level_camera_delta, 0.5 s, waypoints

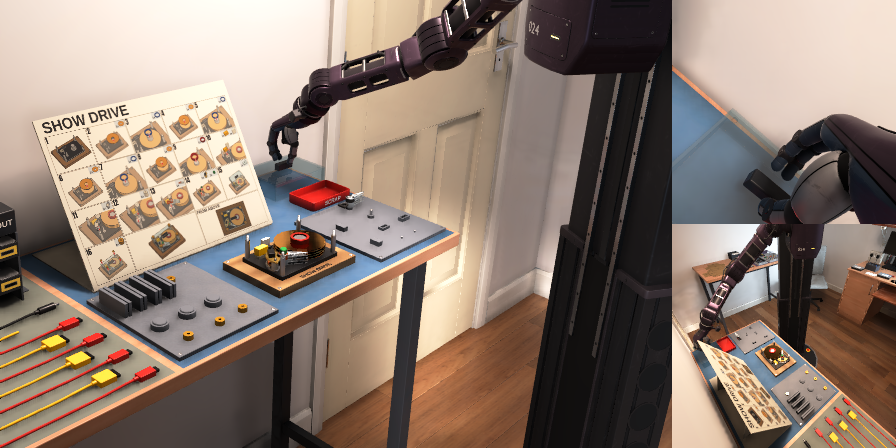R -77 687 1846, 0 100 -1, -75 0 66, 24, tips 13 21 104, 20 58 105, 6 58 106, -8 34 55, -18 33 50. Base. Camera 754, 2 41 91, 100 -6 0

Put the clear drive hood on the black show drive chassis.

R501512500500500500499t500500500i500500500m500500500r500500499l500500500 B500500500
